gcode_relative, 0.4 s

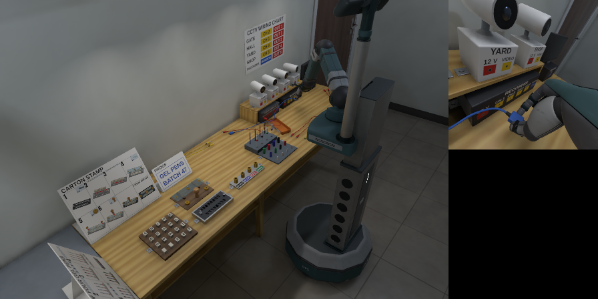R 558 -417 92, 34 14 -93, 36 -93 -1, 6, tips 17 31 125, 17 60 125, 6 45 63. Base. Camera -535 1491 1243, 56 -58 -59, -75 -66 -6

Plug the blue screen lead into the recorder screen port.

G91 G1 X-9.2 Y-75.1 Z-8.8 A0.1 B-0.4 C-5.3 S0.0
